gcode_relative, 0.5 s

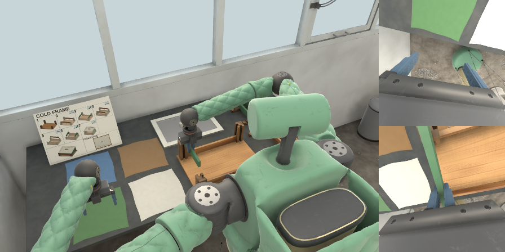R 601 87 176, 0 -1 -100, 0 -100 1, 11. L 395 570 232, 0 0 -100, 0 -100 0, 110. Base. Camera -419 497 1235, 72 -29 -63, -39 -92 -3

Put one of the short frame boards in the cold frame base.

T1 G91 G1 X-1.1 Y1.0 Z-9.4 A0.0 B0.0 C0.0 S0.0
T2 G91 G1 X0.1 Y-0.3 Z0.1
